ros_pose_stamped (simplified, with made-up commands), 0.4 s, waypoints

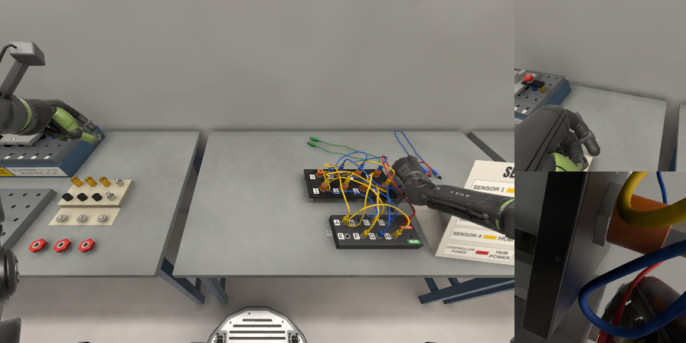R 597 -585 67, 35 -84 -41, 93 38 1, 9, tips 18 30 107, 18 65 107, 6 43 72, -10 40 62, -22 40 57. L 465 364 338, 30 -36 -89, -76 -65 0, 11, tips 17 -29 106, 17 -66 107, 7 -44 74, -10 -40 66, -21 -39 59. Base. Head 0 48. Camera 101 0 619, 67 0 -75, 0 -100 0
right_pose: {position: {x: 0.5974, y: -0.5846, z: 0.0666}, orientation: {x: 0.470, y: 0.697, z: -0.300, w: 0.451}}
right_gripper: {position: 0.0093}
right_thumb: {thumb_x: 0.0178, thumb_y: 0.0295, thumb_z: 0.1072}
right_index: {index_x: 0.0178, index_y: 0.0648, index_z: 0.1073}
right_middle: {middle_x: 0.0062, middle_y: 0.0429, middle_z: 0.0715}
right_ring: {ring_x: -0.0096, ring_y: 0.0402, ring_z: 0.0623}
right_little: {little_x: -0.0215, little_y: 0.0400, little_z: 0.0566}
left_pose: {position: {x: 0.4649, y: 0.3639, z: 0.3384}, orientation: {x: 0.881, y: -0.408, z: 0.216, w: 0.102}}
left_gripper: {position: 0.0111}
left_thumb: {thumb_x: 0.0172, thumb_y: -0.0285, thumb_z: 0.1064}
left_index: {index_x: 0.0174, index_y: -0.0656, index_z: 0.1074}
left_middle: {middle_x: 0.0065, middle_y: -0.0436, middle_z: 0.0738}
left_ring: {ring_x: -0.0099, ring_y: -0.0403, ring_z: 0.0657}
left_little: {little_x: -0.0211, little_y: -0.0390, little_z: 0.0592}
base: {forward: 0.0000, left: 0.0000, turn_left: 0.000}
head: {pan: 0.000, tilt: 0.839}

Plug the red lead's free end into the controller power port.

right_pose: {position: {x: 0.5956, y: -0.5814, z: 0.0706}, orientation: {x: 0.472, y: 0.697, z: -0.301, w: 0.448}}
right_gripper: {position: 0.0205}
right_thumb: {thumb_x: 0.0168, thumb_y: 0.0207, thumb_z: 0.1063}
right_index: {index_x: 0.0166, index_y: 0.0693, index_z: 0.1076}
right_middle: {middle_x: 0.0062, middle_y: 0.0436, middle_z: 0.0749}
right_ring: {ring_x: -0.0095, ring_y: 0.0395, ring_z: 0.0659}
right_little: {little_x: -0.0213, little_y: 0.0398, little_z: 0.0584}
left_pose: {position: {x: 0.4649, y: 0.3640, z: 0.3384}, orientation: {x: 0.881, y: -0.409, z: 0.217, w: 0.100}}
left_gripper: {position: 0.0114}
left_thumb: {thumb_x: 0.0165, thumb_y: -0.0286, thumb_z: 0.1060}
left_middle: {middle_x: 0.0065, middle_y: -0.0436, middle_z: 0.0740}
left_ring: {ring_x: -0.0099, ring_y: -0.0402, ring_z: 0.0652}
left_little: {little_x: -0.0216, little_y: -0.0390, little_z: 0.0592}
base: {forward: -0.0005, left: -0.0007, turn_left: 0.000}
head: {pan: -0.014, tilt: 0.827}
